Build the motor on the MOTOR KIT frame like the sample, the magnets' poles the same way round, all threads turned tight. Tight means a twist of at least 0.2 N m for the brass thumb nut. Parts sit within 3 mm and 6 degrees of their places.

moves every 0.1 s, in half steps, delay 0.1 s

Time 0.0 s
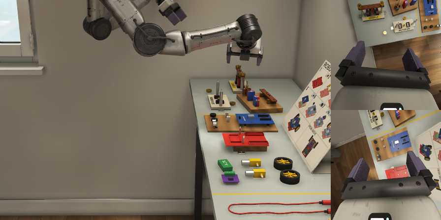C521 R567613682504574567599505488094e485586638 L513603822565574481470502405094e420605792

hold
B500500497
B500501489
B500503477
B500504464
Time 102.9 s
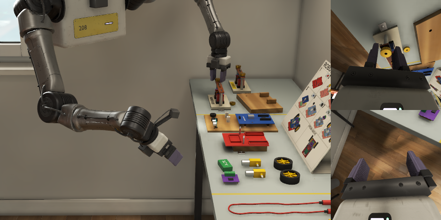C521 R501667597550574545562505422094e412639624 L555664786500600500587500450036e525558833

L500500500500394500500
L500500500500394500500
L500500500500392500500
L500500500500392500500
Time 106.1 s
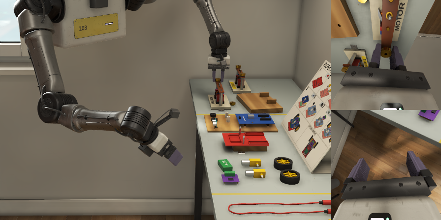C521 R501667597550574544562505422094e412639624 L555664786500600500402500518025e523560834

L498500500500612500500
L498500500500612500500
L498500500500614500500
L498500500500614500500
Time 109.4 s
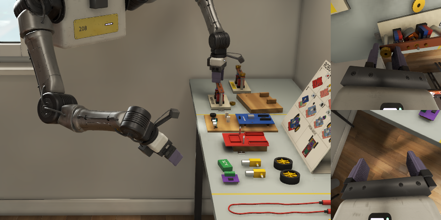C521 R501667597550574545562505422094e412639624 L555665786500600500465500406035e525557832

hold
hold
L500490500e491500508
L500478500e490492508
L502458500
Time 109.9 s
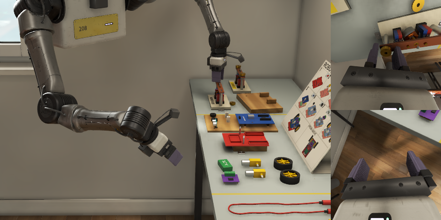C521 R501666597550574544562505422094e412639624 L555663786500600500465500406036e525557833

L502446498
L513452485500496500500
L522470471500490502500
L537498451500482500500
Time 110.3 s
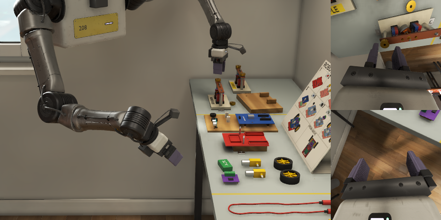C521 R501667598550574545562505422094e412639624 L557654785500600500467500406036e522552834

L546524439500476500509
L546542439500474500500
L542552446500474500500
L536560456500476500500
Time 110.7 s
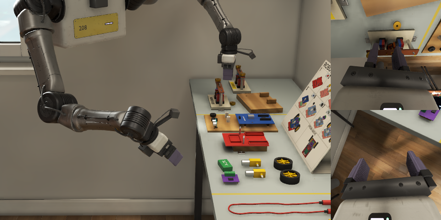C521 R501667597550574544562505422094e412639624 L566659773499600500483500401037e529563830

L527566464500478500500
L519560475500480498500
L513552483500484498500
L508536490500490500500
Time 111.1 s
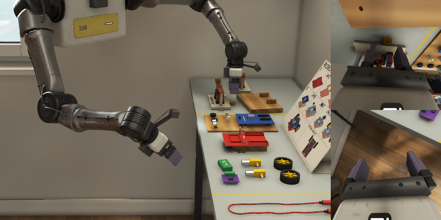C521 R501667597550574544562505422094e412639624 L571672766500600500499500400045e535577822

L505522493500494500500
L502510498
hold
hold
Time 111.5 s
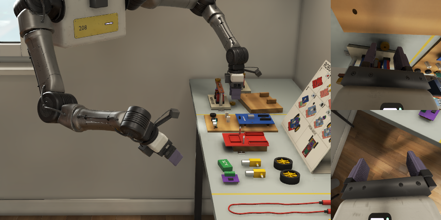C521 R501667597550574544562505422094e412639624 L572676765499600500503500400045e536581819

hold
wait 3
L502508500
L502518500502500500500
L502530500
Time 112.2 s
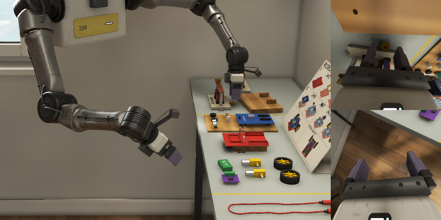C521 R501667597550574545562505422094e412639624 L572677765500600500503500400045e536582819

L500536500
L500530500
L500520500
hold
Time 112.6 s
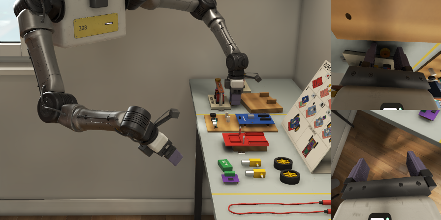C521 R501667597550574544562505422094e412639624 L573683765500600500503500400045e537586817

hold
L500500500
L500500500500500500460
L500500500500500500460
L500500500500500500460
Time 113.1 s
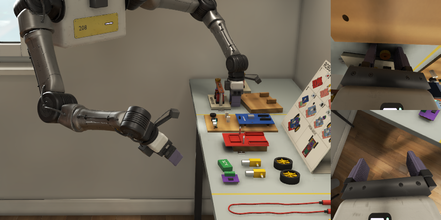C521 R501667597550574545562505422094e412639624 L573684765500600500503500400045e537586817

L500500500500500500460
L500500500500500500467
hold
hold
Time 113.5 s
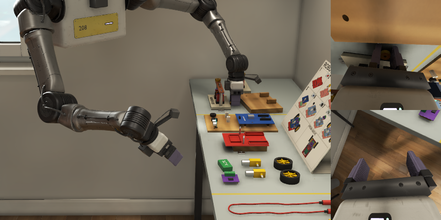C521 R501667597550574545562505422094e412639624 L573684765500600500503500400025e537586817

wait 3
L500488500
L500476500500498500500
L500464500500492500500
L498460498500486500500
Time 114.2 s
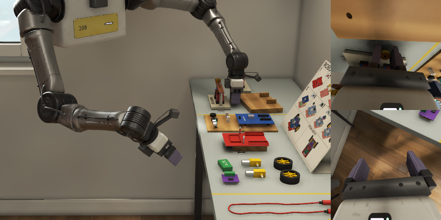C521 R501667597550574545562505422094e412639624 L573681765500600500504500400025e537585818

L497464497500476500500
L497474497500468500500
L495480497500464500500
L495480497500464500500
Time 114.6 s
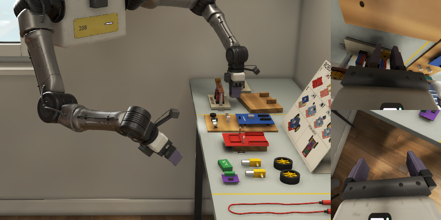C521 R501667597550574545562505422094e412639624 L572674764500600500523500403025e536581820

L495482497500462500500
L495482497500462500500
L493480497500462500500
L495480497500464500500
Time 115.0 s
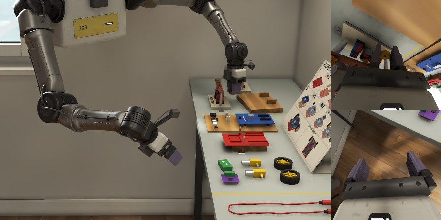C521 R501667597550574545562505422094e412639624 L571671764500600500546500411025e536579821

L495480497500464500500
L495482497500462500500
L495482497500462500500
L495482497500464500500
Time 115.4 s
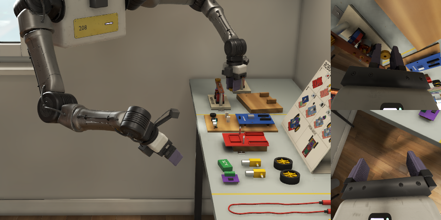C521 R501667597550574545562505422094e412639624 L570666763500600500571500429025e535576822

L495480497500464500500
L495480497500462500500
L495480497500462500500
L495482497500464500500
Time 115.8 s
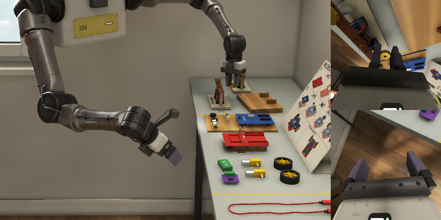C521 R501667597550574545562505422094e412639624 L569662762500600500587500451025e534574823

L495482497500464500500
L493482497500462500500
L493484495500462500500
L491488494500464500500
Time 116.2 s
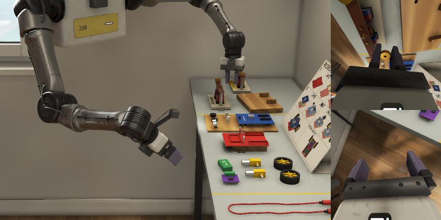C521 R501667597550574545562505422094e412639624 L567658762500600500597500477025e534572824

L488494492500464500500
L486496491500462500500
L484498491500462500500
L481500490500464500500
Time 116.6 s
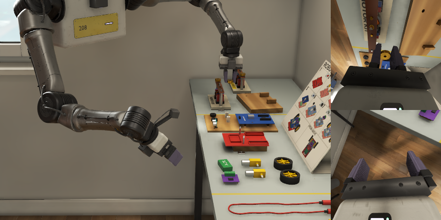C521 R501667597550574545562505422094e412639624 L565657760500600500600500504025e534572824

L481500490500464500500
L483500489500462500500
L483500489500462500500
L483500489500462500500
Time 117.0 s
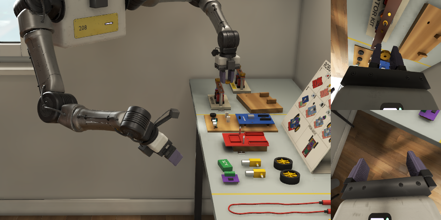C521 R501667597550574545562505422094e412639624 L561657758500600501595500532025e534572824

L483500489500464500500
L484502491500464500500
L484502491500462500500
L482502492500464500500
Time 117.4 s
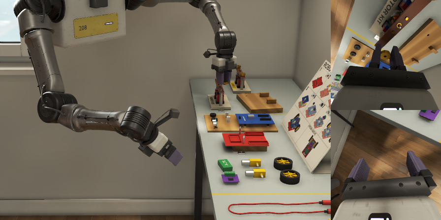C521 R501667597550574545562505422094e412639624 L558657756500600501583500556025e534573824

L486506491500470500500
L489512494500476500500
L493514495500486500500
L498514498
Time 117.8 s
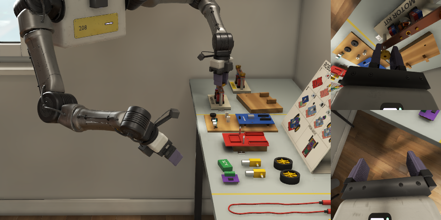C521 R501667597550574544562505422094e412639624 L555659754500600501571500571025e534575823

L500508500500498500500
hold
L500500500
hold
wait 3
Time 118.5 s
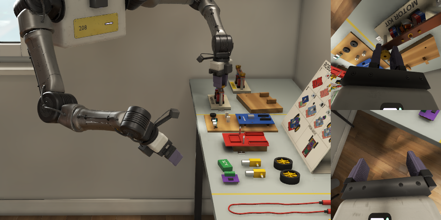C521 R501667597550574545562505422094e412639624 L555661754500600501568500573025e535576823

L500504500
L500508500498500500500
L500510502
L500512502
L500510500
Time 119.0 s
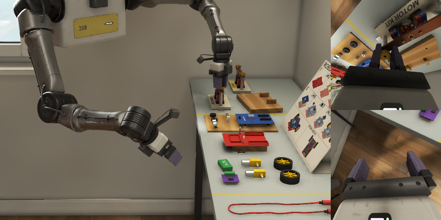C521 R501667597550574544562505422094e412639624 L555662754500600500568500573025e535576823

L500506500
hold
hold
hold
L500504502500512500500
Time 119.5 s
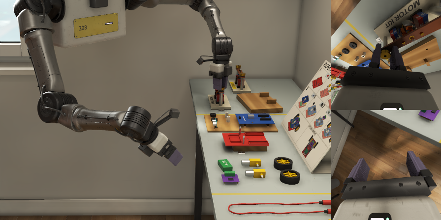C521 R501667597550574544562505422094e412639624 L555663754500600500568500573025e535577822

L500504502500524500500
L503504503500532500500
L503504503500536500500
L503504503500538500500
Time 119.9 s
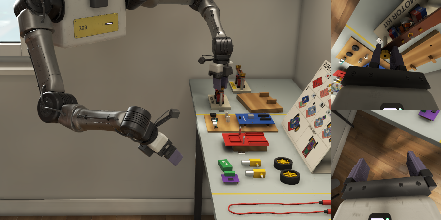C521 R501667597550574545562505422094e412639624 L555663754500600500578500562025e535577822

L503504503500538500500
L503504503500534500500
L502504502500530500511
L502504502500518500500
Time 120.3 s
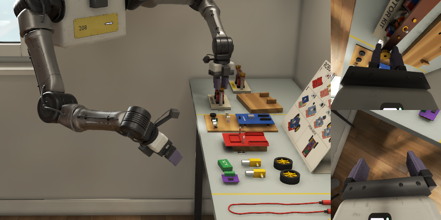C521 R501667597550574544562505422094e412639624 L555663754500600500592500540025e535577822

L500504502
L500504502
hold
hold
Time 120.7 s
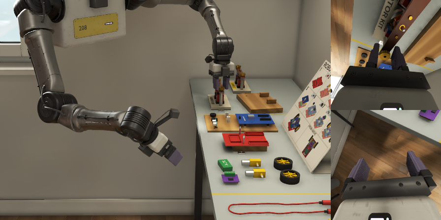C521 R501667597550574545562505422094e412639624 L555663755500600500595500532033e535577822

hold
L501498496
L502498491
L504498489
L504498489
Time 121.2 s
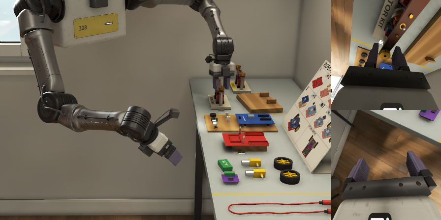C521 R501667597550574545562505422094e412639624 L556663754500600500595500532036e535577822

hold
hold
hold
L500500500500456500500
